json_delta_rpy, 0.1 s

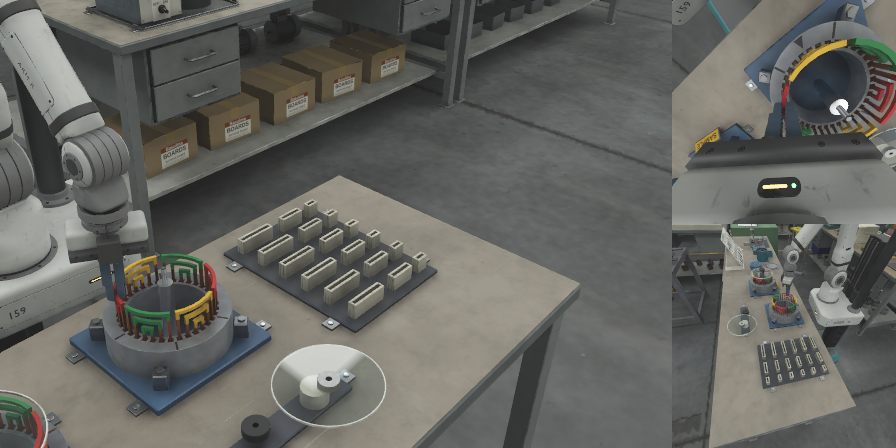R 374 45 974, 0 -1 -100, 41 91 -1, 4. Camera 1246 -345 1675, -60 59 -54, 68 73 3

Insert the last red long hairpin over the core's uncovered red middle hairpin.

{"arm": {"position": {"x": 0.3, "y": 0.4, "z": -0.3}, "grip": 0.00}}
